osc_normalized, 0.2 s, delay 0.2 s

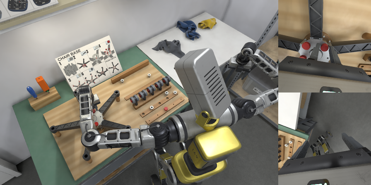R 300 -380 257, 0 0 -100, -57 -82 0, 110. L 414 502 118, 0 0 -100, 17 -99 0, 32. Base. Camera -231 401 1124, 55 -18 -81, -31 -95 -1

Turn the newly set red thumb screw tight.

[0.000, 0.000, 0.000, 0.000, 0.000, 0.000, -1.00, 0.000, 0.000, 0.000, 0.002, 0.001, 0.705, 0.42, 0.000, 0.000, 0.000]
